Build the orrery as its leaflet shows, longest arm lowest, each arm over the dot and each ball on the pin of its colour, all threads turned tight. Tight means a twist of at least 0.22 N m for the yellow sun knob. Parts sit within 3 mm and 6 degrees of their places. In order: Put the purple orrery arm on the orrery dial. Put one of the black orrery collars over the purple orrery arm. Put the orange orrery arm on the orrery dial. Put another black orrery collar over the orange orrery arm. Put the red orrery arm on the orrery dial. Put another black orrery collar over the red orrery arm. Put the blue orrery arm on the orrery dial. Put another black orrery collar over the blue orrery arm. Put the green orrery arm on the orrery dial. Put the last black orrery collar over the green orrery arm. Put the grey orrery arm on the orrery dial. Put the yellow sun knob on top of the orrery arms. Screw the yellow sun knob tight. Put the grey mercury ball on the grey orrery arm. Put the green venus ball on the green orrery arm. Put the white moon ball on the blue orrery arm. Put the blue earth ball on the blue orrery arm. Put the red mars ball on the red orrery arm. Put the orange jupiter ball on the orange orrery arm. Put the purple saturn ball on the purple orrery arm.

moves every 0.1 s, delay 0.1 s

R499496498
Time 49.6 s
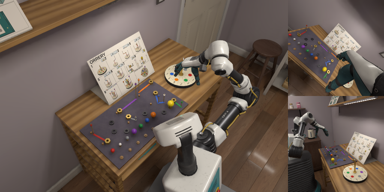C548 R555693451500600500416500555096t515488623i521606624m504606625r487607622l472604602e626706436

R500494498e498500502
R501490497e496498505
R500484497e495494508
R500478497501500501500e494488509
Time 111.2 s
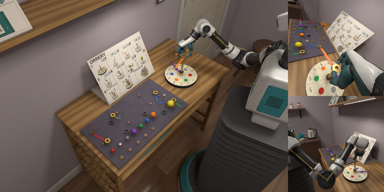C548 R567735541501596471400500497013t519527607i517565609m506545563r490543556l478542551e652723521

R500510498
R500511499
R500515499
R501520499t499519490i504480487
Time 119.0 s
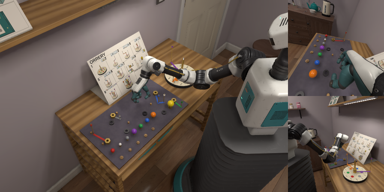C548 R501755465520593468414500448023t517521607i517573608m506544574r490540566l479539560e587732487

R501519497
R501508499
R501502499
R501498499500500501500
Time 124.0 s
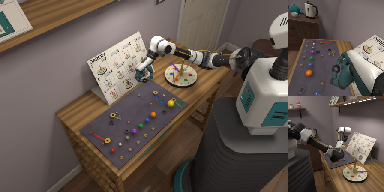C548 R504729482511593464404500471013t517527607i517565608m506545563r490543556l478542551e595716511

hold
hold
hold
B499499493
R501498499 B498498480
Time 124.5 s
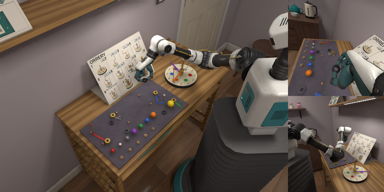C548 R504728482511593464404500471013t517527607i517565608m506545563r490543556l478542551e595716511

B497496465
B496494453
B495493442
B495493434
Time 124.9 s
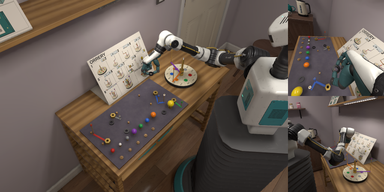C548 R516728498507593463402500482013t517527607i517565608m506545563r490543556l478542551e607716516

B494493430
B494492427
B494492429
B494493434
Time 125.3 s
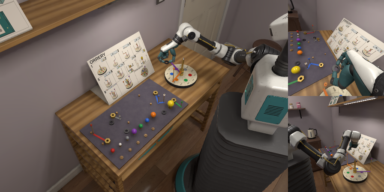C548 R541728523498593463400500504013t517527607i517565608m506545563r490543556l478542551e633716521

B495493440
B496494451
B497496462
B498498476
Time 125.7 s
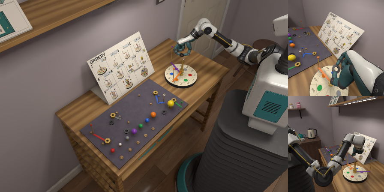C548 R564728539492593464402500521013t517527607i517565608m506545563r490543556l478542551e656716521

B499499490
hold
hold
hold
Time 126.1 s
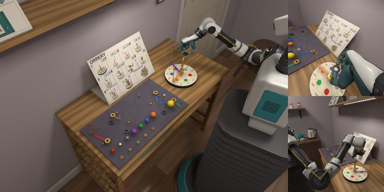C548 R568728541491593464403500524013t517527607i517565608m506545563r490543556l478542551e662716521

hold
hold
hold
R497506497
R495513497
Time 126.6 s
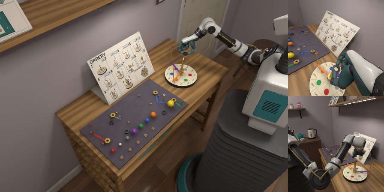C548 R568728541491593464403500524013t517527607i517565608m506545563r490543556l478542551e662716521

R495516497
R498514498
R499513498
R500511499
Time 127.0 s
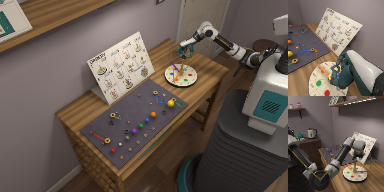C548 R566735541491593464403500523013t517527607i517565608m506545563r490543556l478542551e660720518

R500509499
R500510498
R500512498
R500515499
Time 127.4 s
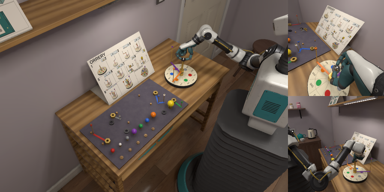C548 R566740541491593464403500524013t517527607i517565608m506545563r490543556l478542551e660722516

R500522499
R500529499
R501532498
R500530498
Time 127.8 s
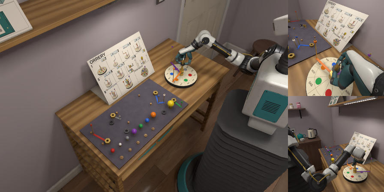C548 R566750541491593464403500523013t517527607i517565608m506545563r490543556l478542551e659726512

R500523499
R500514499
R500506499
Rt499505497i501493498
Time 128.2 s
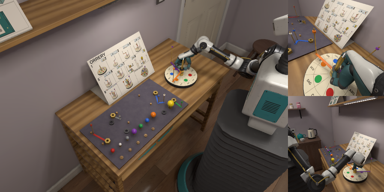C548 R566760541491593464403500524013t517527607i517565608m506545563r490543556l478542551e659729508

Rt499503498i501495499
Rt499502498i501496499m500500502r500500501l501499501
Ri501496498r500499502l501499502
Rt500501499i500498499m500500501r500500501l500500501
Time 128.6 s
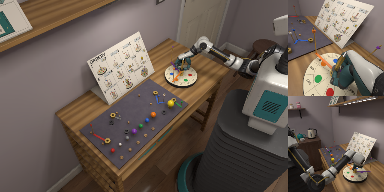C548 R566760541491593464403500524013t517527607i518565609m506545564r490543556l478542551e659729508

Rt500500501i499500500m500500499r500500499l500501499
Rt500498500i500502500
Rt500495500i500504500l500500499
Rt499493499i499508499m500499502r500499502l500499501
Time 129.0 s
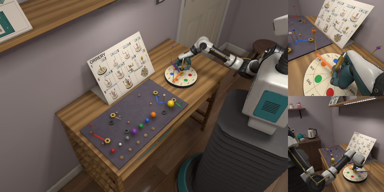C548 R566760541491593464403500524015t516526607i517566609m506545564r490542556l478542551e659729508

Rt500496500i499506499m500499505r500500504l501498505
Rt500499500i499503499m500498507r500499504l500499503
Rm500499507r500499506l501498506
R501494499m500500505
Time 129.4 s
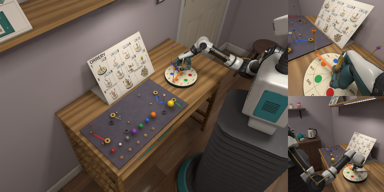C548 R566760541491593464403500524022t516521607i516573608m506543569r490542560l478540554e659729508

R501486499m500501503r500499505
R500474499m500501502r500500502l500500502
R500462499r500500502
R500451499
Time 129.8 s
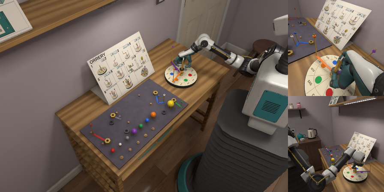C548 R566753541491593464403500524022t516521607i517573608m506544574r490540565l479539559e659728510

R500445498
R500445498
R500451499
R500460499
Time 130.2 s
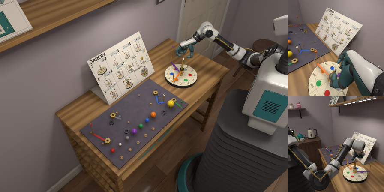C548 R566732541491593464403500524022t516521607i517573608m506544574r490541566l479539559e660720517

R500471499
R500482499
hold
R500497498
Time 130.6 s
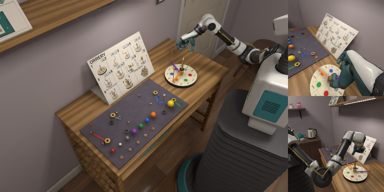C548 R566722541491593464403500524022t516521607i517573608m506544574r490541566l479539559e658715522

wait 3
Rt501498504i499503506
Rt501490513i498513514
Rt501478517i498525516
Rt500471512i500528509
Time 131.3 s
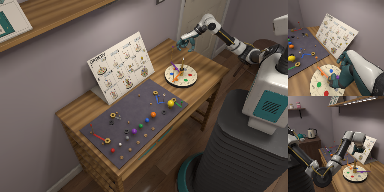C548 R566722541491593464403500524027t517519612i515577615m506544574r490541566l479539559e658715522

Rt500476504i501518502
Rt498487499i501507499
hold
hold
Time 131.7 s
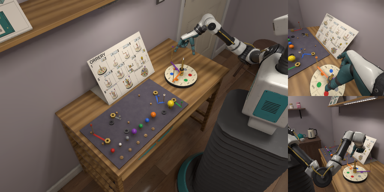C548 R566722541491593464403500524071t517489623i515605624m506544574r490541566l479539559e658715522

R499500506501498500500t499505501i500495501
R499503514502496499500t499511501i500489501
R498506523504494499500t499515501i500487501
R497508529506493499500t500513500i500487500
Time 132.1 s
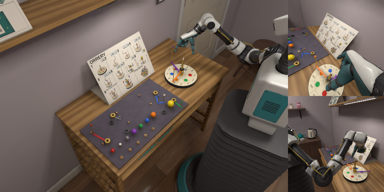C548 R566723544492593465402500521064t515493624i515599625m506544574r490541566l479539559e656715522

R497508532506492499500t500512500i500487500
R497507529506492499500t500513500i500487500
R498505522505494500500t500514500i500487500
R499503515504496500500t500511500i500495500
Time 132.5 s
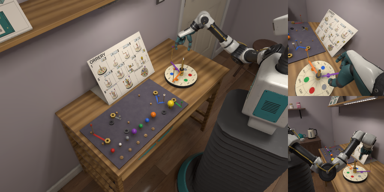C548 R565727557497596471401500510039t515510624i515582625m506544574r490541566l479539559e646714522

R500501507t500502500i500495500
Rt500501500i500497500
R501498499t500498500i500499500
Rt500505499i500495499m500500499r500500499l500500499
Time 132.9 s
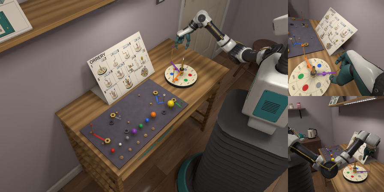C548 R565728561498597474400500507026t515518625i515574625m506544574r490541566l479539559e642713523

Rt500503500i500499500m500500501r500499500l501500500
Rt500504500i500497500m500499500
Rt500499500i500501500m500500501l500500501
Rt500504500i500496500m500500499r500500499l500500499 B500500504
Rt500499500i500501500m500501500r500501500l500500501 B501499511
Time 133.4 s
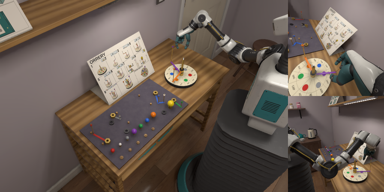C548 R565728561498597474400500507021t515521624i515572625m506543574r490540566l479539559e643713523

B503499519
Rm500500501l500500501 B504499526
B504498534
B505498541
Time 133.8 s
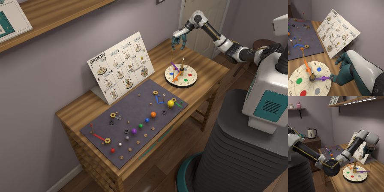C548 R557728558499597474400500502022t515521624i515573625m506544574r490541566l479539560e636713524

B506498549
B506497554
B507497560
B508497565
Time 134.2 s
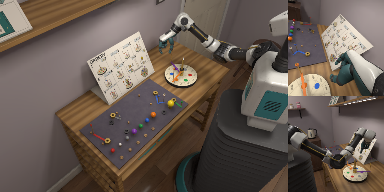C548 R535728547503597474401500487023t515521624i515573625m507544575r490541566l479539560e619713524

B508497569
B509496574
B509496576
B510496579
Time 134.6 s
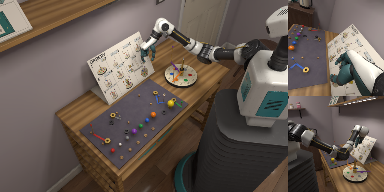C548 R506728526509597476406500466023t515521624i515573625m507544575r490541566l479539560e593713521

B510496580
B510496581
B510497583
B510497583
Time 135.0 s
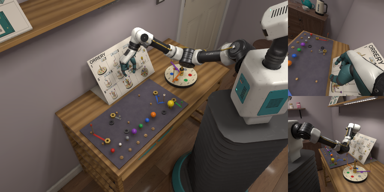C548 R479728494515597478417500445023t515521624i515573625m506544575r490541566l479539560e565713511

B510496581
B510496579
B509497574
B508497573
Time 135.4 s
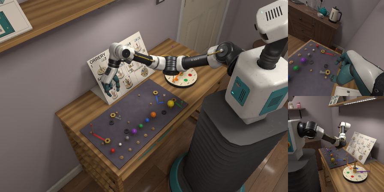C548 R461728456519597483433500426023t515521624i515573625m507544575r490541566l479539560e540713494

B508497568
B508497562
B507497558
B506497552
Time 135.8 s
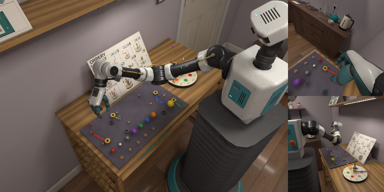C548 R454728422522597487450500413023t515521624i515573625m507544575r490541566l479539560e522713475

B505497546
B504498538
B504499531
B503499524
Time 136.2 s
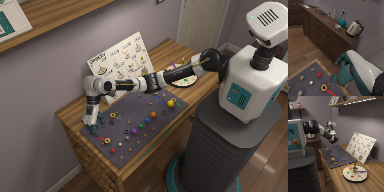C548 R452728398524597491463500407023t515521624i515573625m507544575r490541566l479539560e513713460

B502499515
B501499508
hold
hold
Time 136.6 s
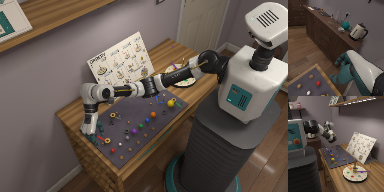C548 R453728389525597492468500405023t515521624i515573625m507544575r490541566l479539560e510713454

hold
hold
R501499500
R500505505500498500500
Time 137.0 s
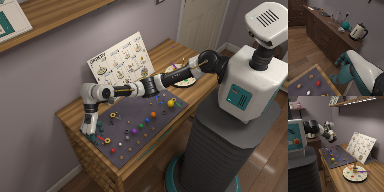C548 R453728389524597492468500405023t515521624i515573625m507544575r490541566l479539560e510713454

R499513511500495500500
R498524519500492500500
R496533524500490500500
R495540529500488500500
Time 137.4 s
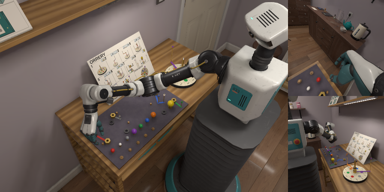C548 R452734393525597493474500403023t515521624i515573625m507544575r490541566l479539560e510713457

R494542531500487501500
R495540529500488501500
R496534525500489500500
R498524518500492500500
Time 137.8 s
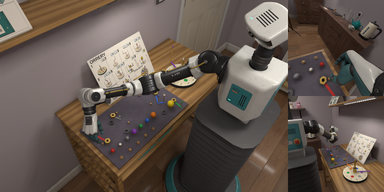C548 R449751405526597498491500400023t515521624i515573625m507544575r490541566l479539560e510712459

R499516512500494500500
R501507506
hold
hold
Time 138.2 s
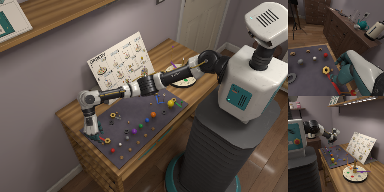C548 R448759411527596499500499400023t515521624i515573625m507544575r490541566l479539560e509711456

hold
R505502501
R510507500500500501500
R515511500
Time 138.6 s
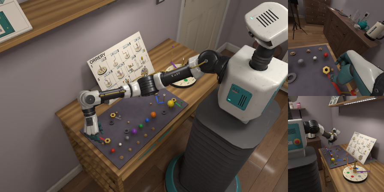C548 R448760411526596500500500400023t515521624i515573625m507544575r490541566l479539560e510712456

R516513500
R513513501
R508512500
R505510500
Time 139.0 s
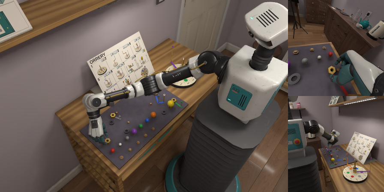C548 R454766411526597500500500400023t515521624i515573625m507544575r490541566l479539560e514716461

R503509500
hold
hold
hold
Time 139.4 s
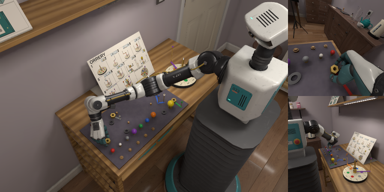C548 R454770411526597500500500400023t515521624i515573625m507544575r490541566l479539560e514717460

R502498500t500505500i500496500
hold
Rt500505500
Rt500504500i500496500
Rt500504500
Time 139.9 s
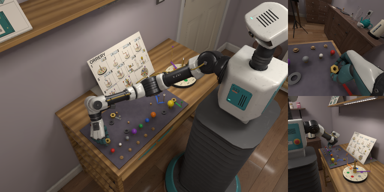C548 R454770411526597500500500400015t515526624i515568625m507544575r490541566l479539560e514717461

Rt500499500i500496500
Ri500496500
Rt501513497i501489497m500500498r500500499l500500499
Rt503527491i504477491m500500497r500500497l501500497
Rt504537485i506468485m500500497
Rm500500497r500500497
Ri505468485m500500497r500500497l501500497
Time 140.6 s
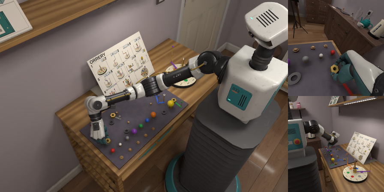C548 R454770411526597500500500400011t515528624i516565625m507544572r490540563l479539557e514717460

Rm500500497
Rm500500497r500500497
Rm500500497r499500497l500500498
R501496500
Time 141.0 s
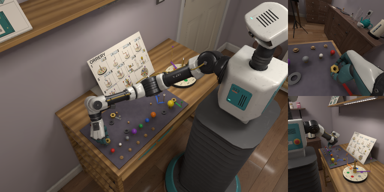C548 R454770411526597500500500400011t515528624i515565625m507544568r491540560l480539555e514717460

R501489500m500500497r500501497l500500498
R501481500
R501474500501502500500
R500471500501505500500m500501498r499501499l500501499
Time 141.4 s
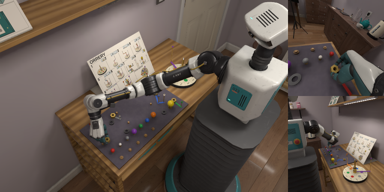C548 R454765411526597500499500400011t515528624i515565625m507544565r491541557l479539552e514717462

R498474499500509500500
R496479499500512500500
R495481498500515500500r500501499l500501499
R494480498500518500500
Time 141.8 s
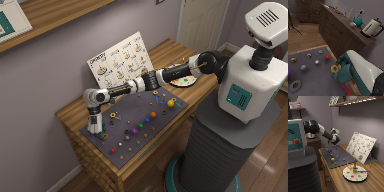C548 R453756410526597497486501401011t515528624i515565625m507545563r490542557l479540552e514714467

R494480498500519500500
R494480498500519501500
R493480498500519501500
R494481498500519500500
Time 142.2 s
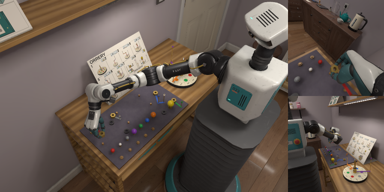C548 R449749409523597491460501408011t515528624i515565625m507545563r490542556l478541551e515712475

R494480497499520500500
R494480497499519500500
R493480497500519500500
R493480497500519500500
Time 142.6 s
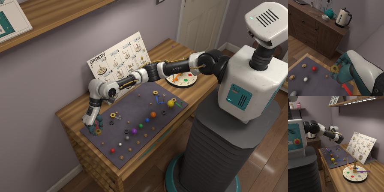C548 R446742408520597484437500422011t515528624i515565625m507545563r490542556l478541551e516710480

R494479497500520501500
R494480498500520501500
R494480498500519500500
R494480497500519500500
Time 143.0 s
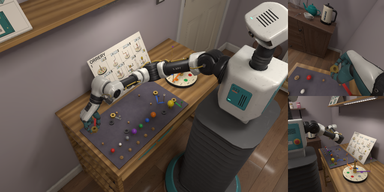C548 R443734407515597479418500443011t515528624i515565625m507545563r490542556l478541551e516709481

R494480496501519500500
R494481496501519500500
R495482497500517500500
R496484498500514500500
